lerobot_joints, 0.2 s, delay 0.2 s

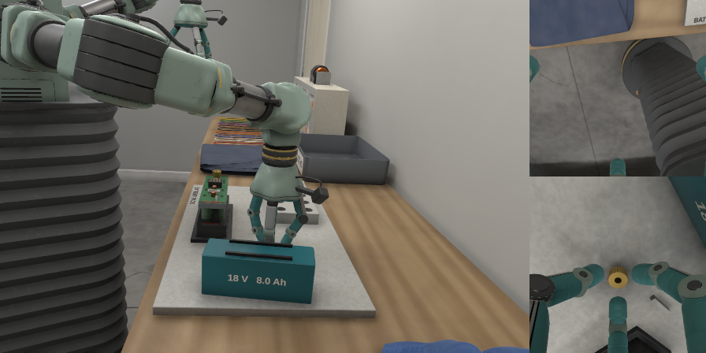R joints 81 79 -96 100 -121 90 5, 403 -499 44, 0 0 -100, -99 16 0, 30, tips 0 -23 147, 20 11 146, -20 12 146. L joints 114 28 -87 102 -109 123 -56, 440 103 331, 0 0 -100, 0 -100 0, 142, tips 0 82 147, 71 -41 147, -71 -41 147. Torso joints 396. Base. Camera 60 -1074 379, 46 83 -30, 88 -47 6
{"right_j1.pos": 81.4, "right_j2.pos": 79.0, "right_j3.pos": -96.3, "right_j4.pos": 100.0, "right_j5.pos": -120.8, "right_j6.pos": 90.0, "right_j7.pos": 4.5, "right_grip.pos": 21, "right_thumb_x.pos": 0.0, "right_thumb_y.pos": -22.9, "right_thumb_z.pos": 146.6, "right_index_x.pos": 20.0, "right_index_y.pos": 11.4, "right_index_z.pos": 146.5, "right_middle_x.pos": -19.8, "right_middle_y.pos": 11.7, "right_middle_z.pos": 146.3, "left_j1.pos": 114.4, "left_j2.pos": 28.3, "left_j3.pos": -86.8, "left_j4.pos": 102.1, "left_j5.pos": -108.6, "left_j6.pos": 123.4, "left_j7.pos": -56.3, "left_grip.pos": 100, "left_thumb_x.pos": 0.0, "left_thumb_y.pos": 82.0, "left_thumb_z.pos": 146.6, "left_index_x.pos": 71.1, "left_index_y.pos": -41.0, "left_index_z.pos": 146.5, "left_middle_x.pos": -71.1, "left_middle_y.pos": -41.0, "left_middle_z.pos": 146.5, "t1.pos": 396.3, "forward.pos": 0.0, "left.pos": 0.0, "turn_left.pos": 0.0}

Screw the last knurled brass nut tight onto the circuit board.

{"right_j1.pos": 80.0, "right_j2.pos": 78.6, "right_j3.pos": -96.5, "right_j4.pos": 99.5, "right_j5.pos": -120.5, "right_j6.pos": 88.0, "right_j7.pos": 5.4, "right_grip.pos": 21, "right_thumb_x.pos": 0.0, "right_thumb_y.pos": -23.7, "right_thumb_z.pos": 146.8, "right_index_x.pos": 20.7, "right_index_y.pos": 12.0, "right_index_z.pos": 146.9, "right_middle_x.pos": -19.9, "right_middle_y.pos": 11.8, "right_middle_z.pos": 146.3, "left_j1.pos": 114.4, "left_j2.pos": 28.3, "left_j3.pos": -86.8, "left_j4.pos": 102.2, "left_j5.pos": -108.6, "left_j6.pos": 123.4, "left_j7.pos": -56.3, "left_grip.pos": 100, "left_thumb_x.pos": 0.0, "left_thumb_y.pos": 82.0, "left_thumb_z.pos": 146.6, "left_index_x.pos": 71.1, "left_index_y.pos": -41.0, "left_index_z.pos": 146.5, "left_middle_x.pos": -71.1, "left_middle_y.pos": -41.0, "left_middle_z.pos": 146.5, "t1.pos": 396.3, "forward.pos": 0.0, "left.pos": 0.1, "turn_left.pos": 0.0}
